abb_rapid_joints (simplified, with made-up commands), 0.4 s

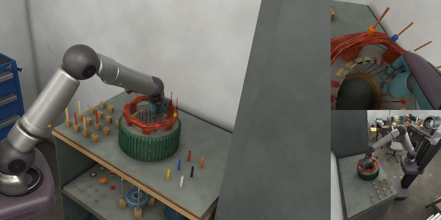R joints 5 37 19 87 24 30 -62, 622 168 124, 4 -1 -100, 63 78 1, 0, tips 15 38 124, 16 55 125, 6 44 72, -10 40 65, -22 39 58. Torso joints 638. Base. Camera 18 -918 951, 43 72 -54, 88 -47 7
MoveAbsJ [5.1,36.9,19.4,87.0,24.4,30.1,-62.3], v10, fine, tool0;
g_MoveTo 0.0;
Set_thumb [14.9,37.6,124.1];
Set_index [16.3,55.3,124.5];
Set_middle [6.1,44.1,72.4];
Set_ring [-9.7,40.2,64.7];
Set_little [-21.7,39.3,58.2];
Set_torso [638.2];
Set_base [0.0,0.0,0.0];

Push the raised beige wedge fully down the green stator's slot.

MoveAbsJ [0.6,28.1,14.9,84.5,21.0,38.8,-50.8], v200, fine, tool0;
Set_thumb [14.7,37.5,124.1];
Set_index [15.9,57.6,125.0];
Set_middle [5.6,43.5,72.1];
Set_ring [-10.2,40.3,64.8];
Set_little [-21.5,39.3,58.2];
